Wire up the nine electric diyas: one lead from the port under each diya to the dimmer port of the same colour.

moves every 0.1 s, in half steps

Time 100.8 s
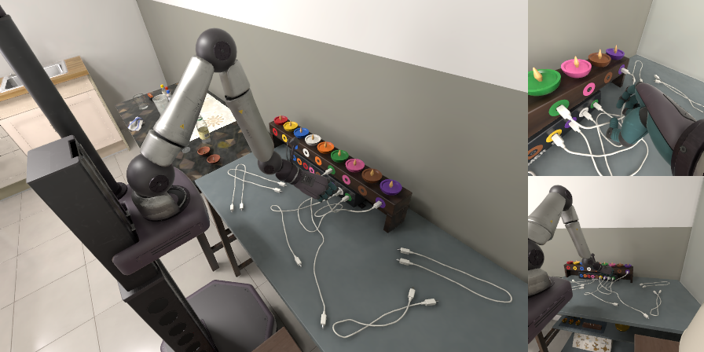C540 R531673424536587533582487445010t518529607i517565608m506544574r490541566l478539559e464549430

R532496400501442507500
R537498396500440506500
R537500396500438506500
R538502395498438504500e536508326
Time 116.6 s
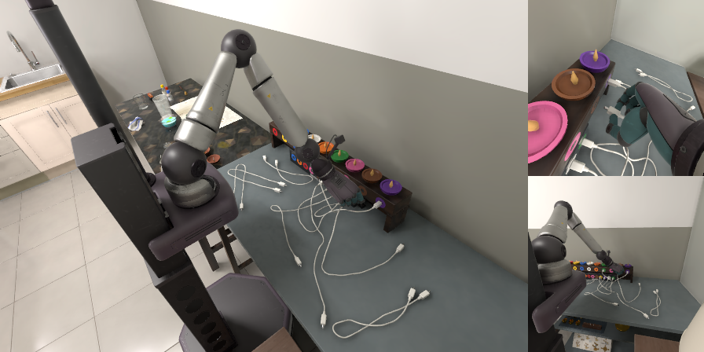C540 R551674415531593521556500417002t521534606i518557608m506546562r490544556l478542551e474557456

R518498505497486508500
R518498508
R517500509
R513500507
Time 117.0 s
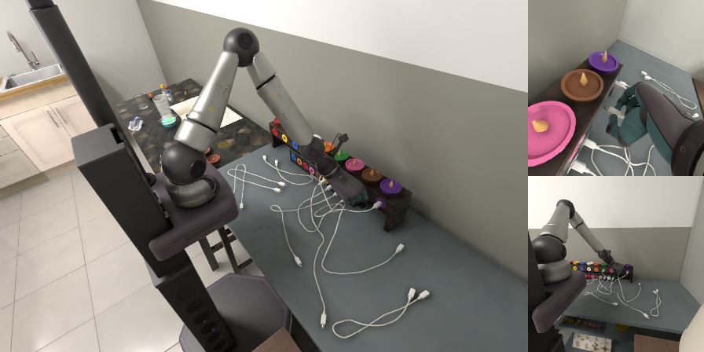C540 R554674416526594521561501421002t521534606i518557608m506546562r490544556l478542551e476556453

R510500505500502500500
R507498504500506500500t499512494
R507498504500510500500
R506498506499510499500t500513493i503488493
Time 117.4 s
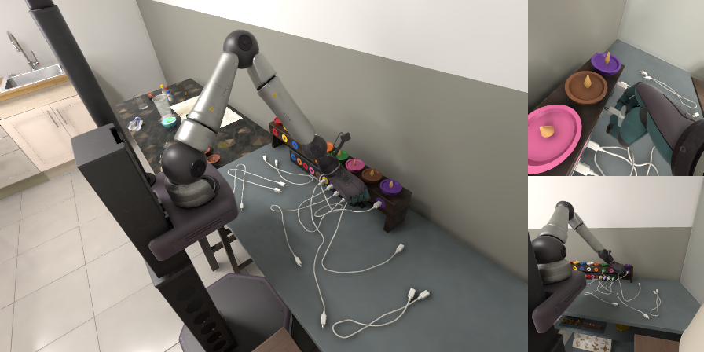C540 R555674417527594521560501420002t520534606i518557608m506546562r490544556l478542551e475558456

R504498504499508499500t501516491i503486491m500499501
Rt502518489i504484489
R504498502501502499500t502520487i504482487
Rt502523485i505480485
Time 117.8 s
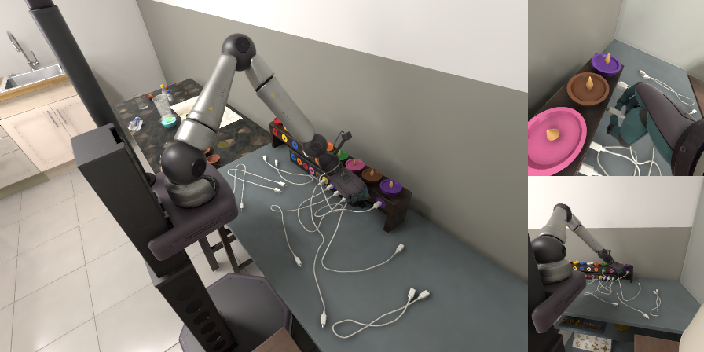C540 R556674418528594519556500417002t520534606i518557608m506545563r490544556l478542551e473561459

Rt502525483i505478483
hold
hold
hold
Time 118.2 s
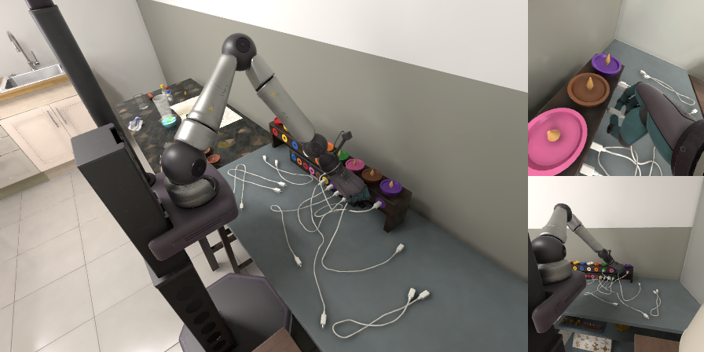C540 R556674418528594519556500417002t519534607i519557608m506545563r490544556l478542551e474560459

R503500500500504500500
R507498504500508500500
R510498505t502522484i504480485
R513498507t503525483i505478483
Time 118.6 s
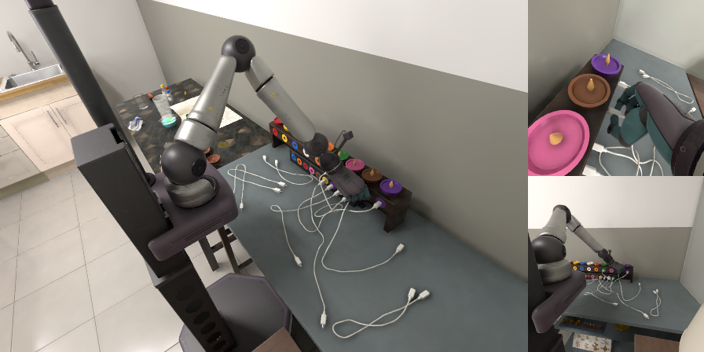C540 R557674418529594519554500416002t519534607i519557608m506545563r490544556l478542551e473562461

R511498506t503524483
R511498506
hold
hold
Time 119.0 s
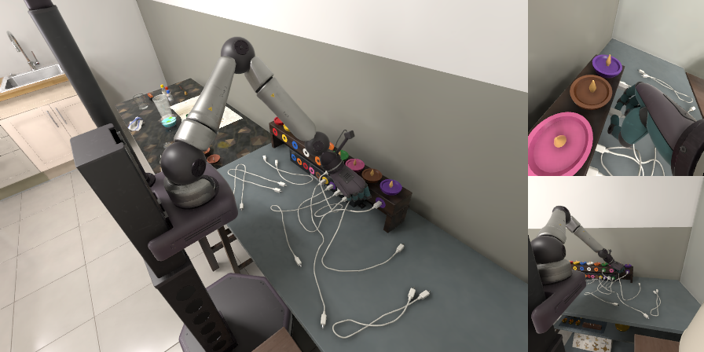C540 R557674418529594518553500415002t518534607i518558608m506545563r490544556l478542551e472563462

hold
R506500503
R504500502t503519489i504482488
R501500499t501507497i501493497
R497500497t500499500i500501500
R496500496t500497500i500503500
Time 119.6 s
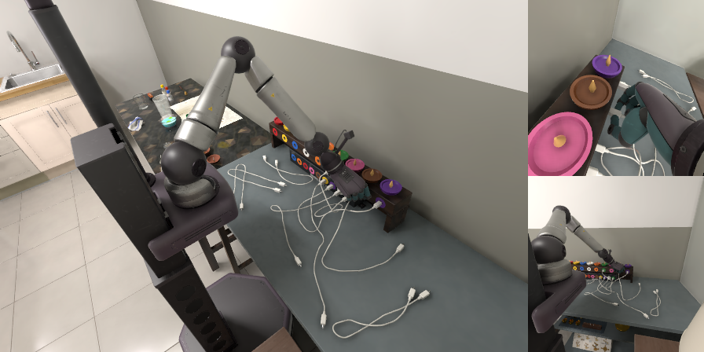C540 R557674418529594518553500415002t518534607i518557608m506545563r490544556l478542551e472563461

R496498496t500495501i499505500
R494496494
R494494494t500499500i500503500m500499503r500499502l500499501
R494492494t500501499m500500506r500498506l501497503
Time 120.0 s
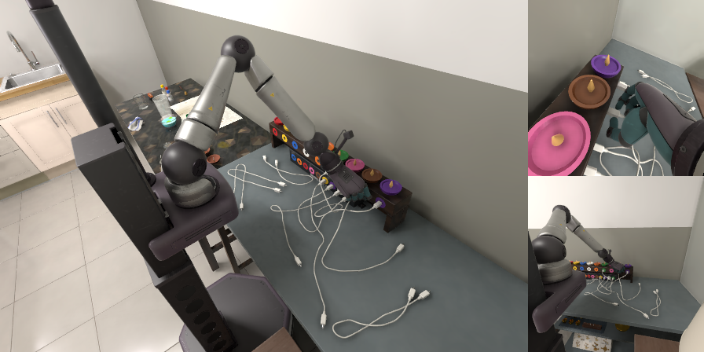C540 R557674418529594518553500415009t518530607i518563608m506544565r490543557l478542551e472562461

R492488494t500500499i500502499m500500506r500499504l501498506
R482478487m500500506r501497504l500500504
R472466477m500499505r500499504l500500503
R471460455501498499500m500499504r500498503
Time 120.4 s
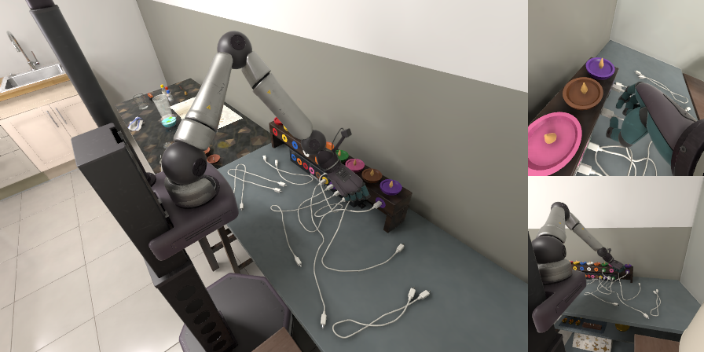C540 R554670416529594518553500415009t518529606i518564608m506543572r490540563l478540557e471559460

R480462436503496497500r500500502l500500502
R508474410506490494500r500500502l500500502
R537488393507486490500
R560502383507484487500e611462323
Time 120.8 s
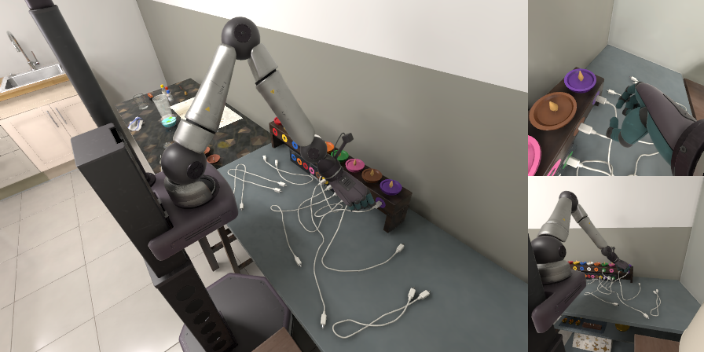C540 R556666402531592522558500418009t518529606i518565608m506543574r490540565l478540559e478548443

R571516380509484486500r500500501e608488320
R574538386510484488500l501499501e605518326
R574560394510484488500
R569582410510486490500
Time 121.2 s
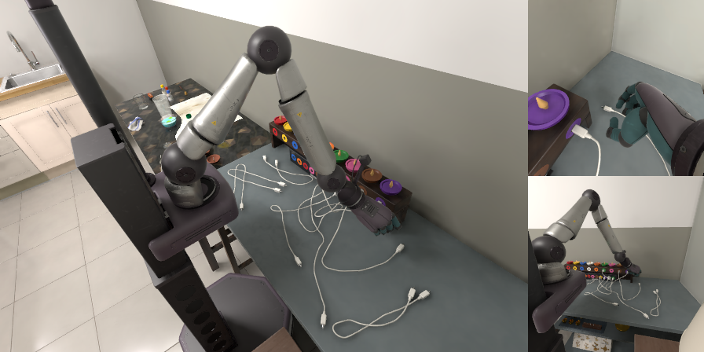C540 R568673384535589530565500424009t518529606i518565608m506543574r490540566l479539560e496549415

R563598427509488492500
R552600450507492493500
R542594471
R529574489502498496500
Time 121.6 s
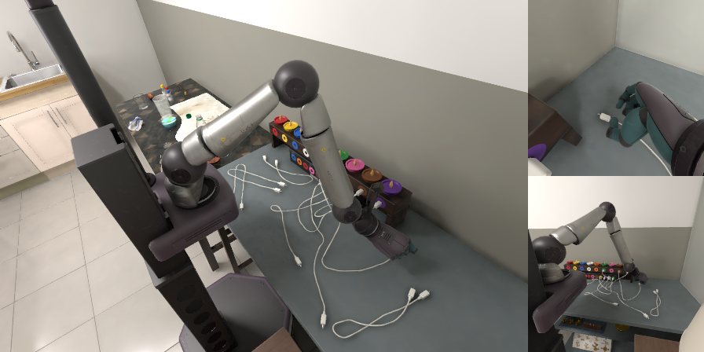C540 R577688377536587535569501427009t518529606i518565608m506543574r490540566l479539560e509563399

R517552500
R508528503
R503512503500500500500
hold
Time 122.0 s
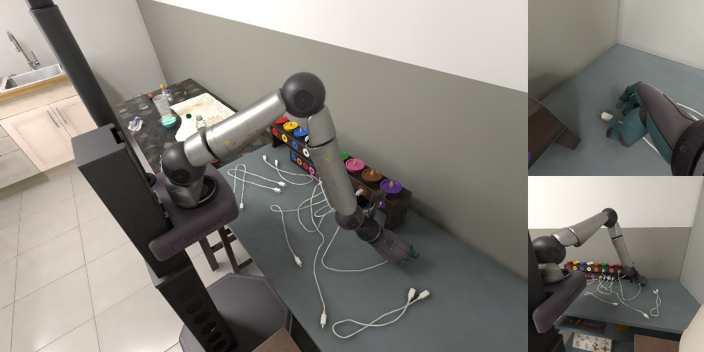C540 R579693377536586535569500428009t518529606i518565608m506543574r490540566l479539560e512570399

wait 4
R496498501
hold
hold
hold
